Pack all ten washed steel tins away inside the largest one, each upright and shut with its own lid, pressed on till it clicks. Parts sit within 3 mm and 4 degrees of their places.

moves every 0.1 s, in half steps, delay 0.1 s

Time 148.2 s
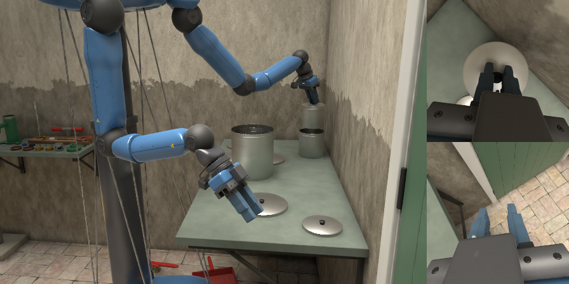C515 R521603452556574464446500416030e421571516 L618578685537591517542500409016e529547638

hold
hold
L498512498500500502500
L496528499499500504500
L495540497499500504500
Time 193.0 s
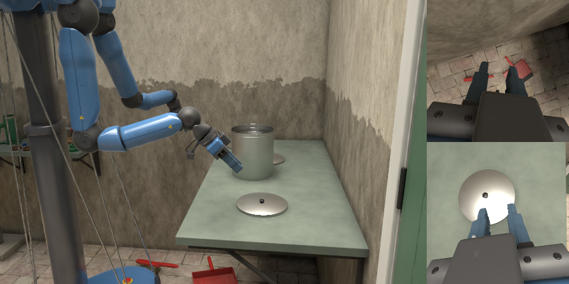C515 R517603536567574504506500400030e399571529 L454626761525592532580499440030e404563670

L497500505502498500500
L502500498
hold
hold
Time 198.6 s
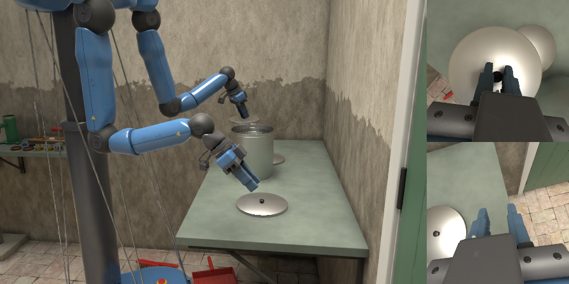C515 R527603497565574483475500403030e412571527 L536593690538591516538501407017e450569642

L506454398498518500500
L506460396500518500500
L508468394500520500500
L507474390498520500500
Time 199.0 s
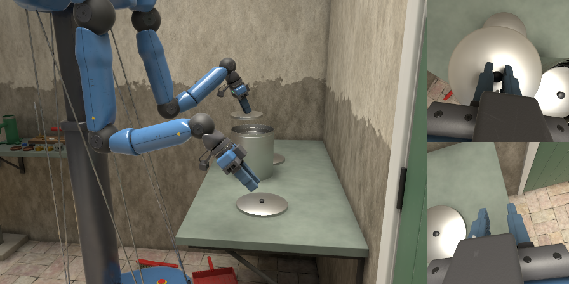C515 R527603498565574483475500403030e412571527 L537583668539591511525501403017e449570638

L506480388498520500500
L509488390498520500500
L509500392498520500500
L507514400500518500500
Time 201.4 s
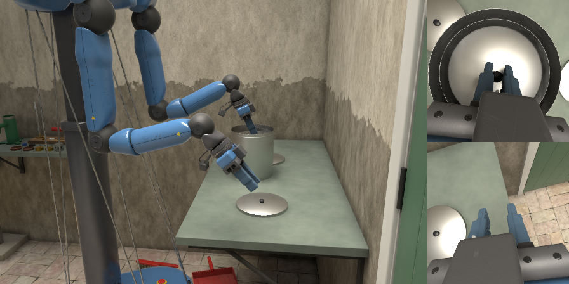C515 R527603497565574483475500403030e412571527 L540598627541591500500500400017e440571632

L498532500
L500532500
hold
hold
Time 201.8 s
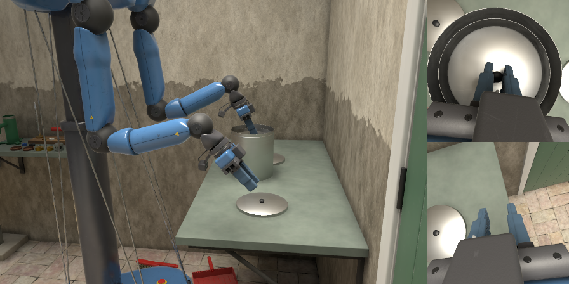C515 R526603497565574483475500403030e412571527 L540599627542591500500500400017e440571632

L500522500
L498512500
L500506500
L500500498501500504510
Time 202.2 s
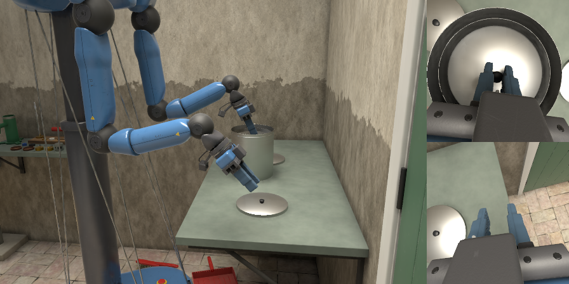C515 R526603497565574483475500403030e412571527 L540599627541591500500500400017e440571632

L500498498
hold
hold
L500496500
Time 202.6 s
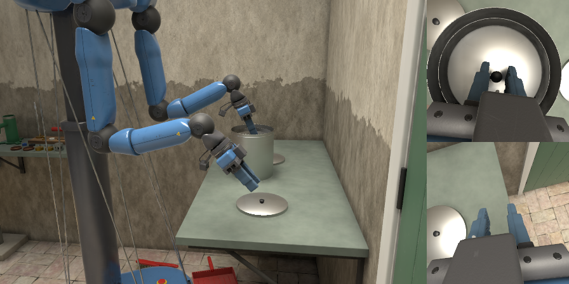C515 R527603498565574483475500403030e412571527 L540599627540592500500500400027e441571632

L500476500
L500452502
L504432507
L508428519500500500503
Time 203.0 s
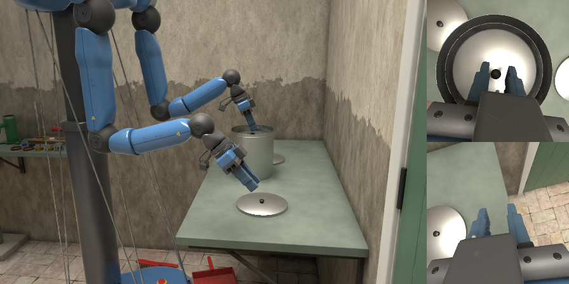C515 R527603497565574483475500403030e412571527 L540591627540592500500500400027e443571632

L522446544
L535474568
L543502585
L547522592
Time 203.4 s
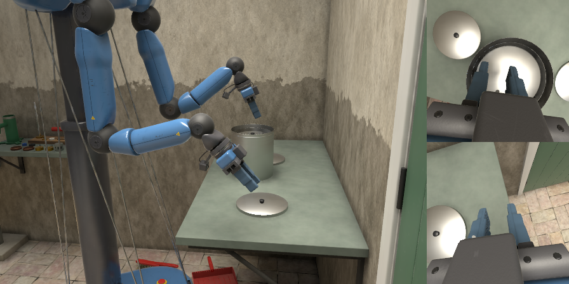C515 R526603497565574483475500403030e412571527 L544582636540592500500500400030e453569633

L544538591
L542548587
L537562578
L533576566
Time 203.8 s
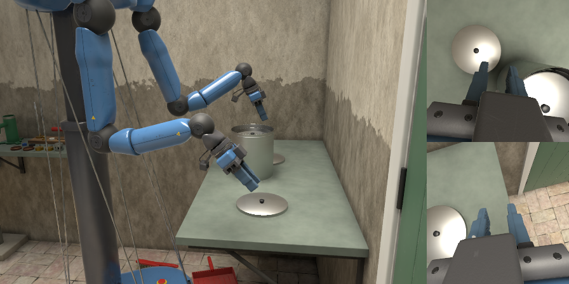C515 R527603498565574483475500403030e412571527 L556591658540592500500500400030e460567639

L528588553
L522596542
L515600532
L509598521
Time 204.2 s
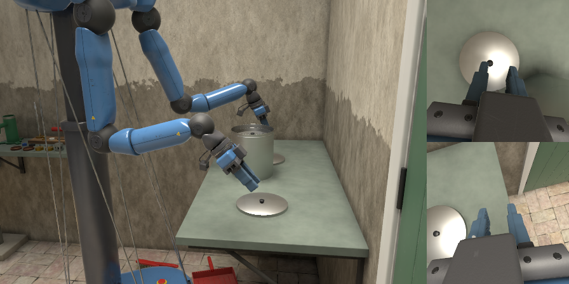C515 R527603497565574483475500403030e412571527 L561611669540592500500500400030e463566643

L504580509502500498500
L501556504
L498530500
hold
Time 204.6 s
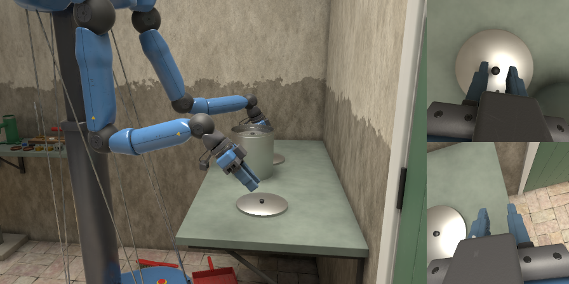C515 R527603498565574483475500403030e412571527 L562625672540591500500500400030e464565644

hold
hold
L502516500
L502532500
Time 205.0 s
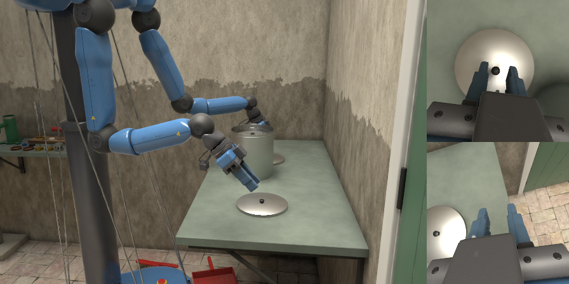C515 R527603497565574483475500403030e412571527 L562626672541591500500500400030e464565644

L502542500
L502546500
L500540500
L500526500
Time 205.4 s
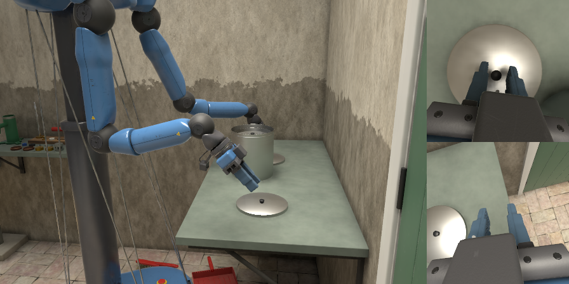C515 R527603497565574483475500403030e412571527 L563636671541591500500500400030e466565644

L500512500
hold
L498500498
L498500498500500500470
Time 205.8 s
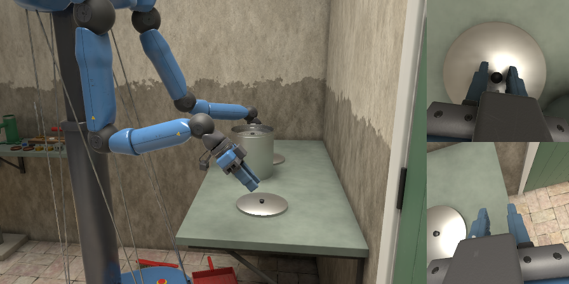C515 R527603497565574483475500403030e412571527 L563639671541591500500500400030e467564645

hold
hold
hold
hold
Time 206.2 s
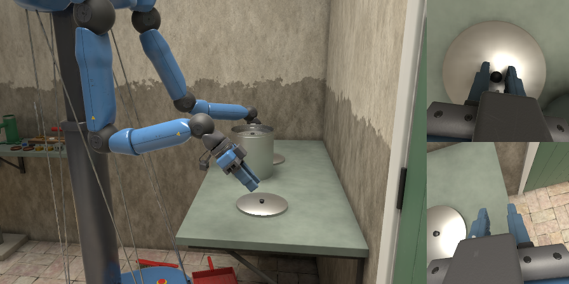C515 R527603497565574483475500403030e412571527 L563639671541591500500500400026e466564644

hold
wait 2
L500478500
L500454500
L500428500
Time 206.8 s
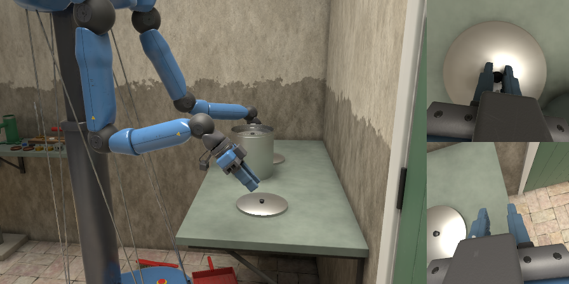C515 R527603497565574483475500403030e412571527 L563639671541591500500500400017e466565644

L500410500
L500400500
L500400500
L500400498
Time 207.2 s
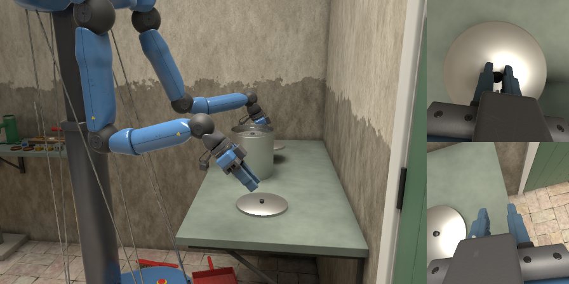C515 R527603497565574483475500403030e412571527 L563619671541591501500500400017e464566643

L499398496
L496398493
L493400485
L488410474
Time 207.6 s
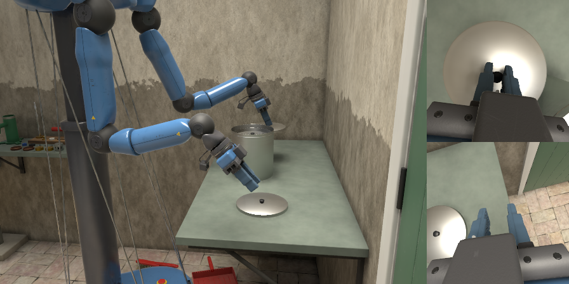C515 R527603498565574483475500403030e412571527 L562597670541591501500501400017e466565644

L481426461
L472454445
L464478430
L458490419
